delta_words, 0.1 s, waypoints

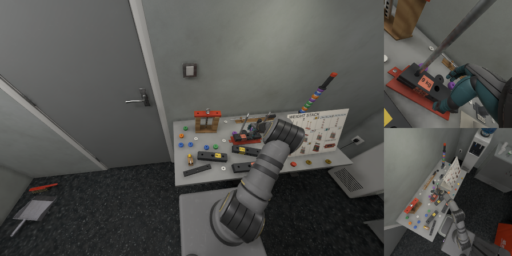R 404 686 558, 0 100 2, 3 -2 100, 63, tips 12 3 104, 18 77 105, 4 80 106. Base. Camera 790, 0 75 66, 100 0 0

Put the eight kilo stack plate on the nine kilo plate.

R left 14 up 74 near 50 tipnear 1 cw 9 open 9t500494500i500505500m500503500 B500501500
